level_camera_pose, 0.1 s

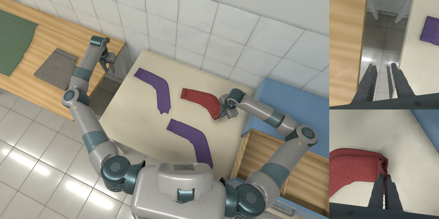R 349 1197 486, -2 100 4, 33 4 -94, 5. L -350 1152 774, 0 100 0, 99 0 -12, 36. Base. Camera 1264, 0 92 40, 100 0 0
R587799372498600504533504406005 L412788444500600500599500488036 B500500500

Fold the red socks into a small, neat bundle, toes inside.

R586795373500600500533500406000
